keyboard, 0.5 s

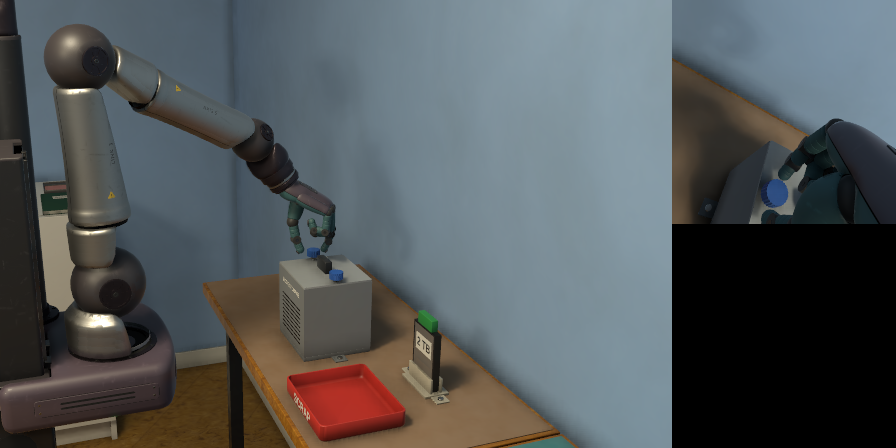R -38 484 1445, -1 100 0, 98 1 20, 18, tips 14 24 125, 15 70 125, 7 44 74, -10 40 66, -22 39 60. Camera 1493, 0 29 96, 100 -1 0

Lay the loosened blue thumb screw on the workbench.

> d1 f1 e55
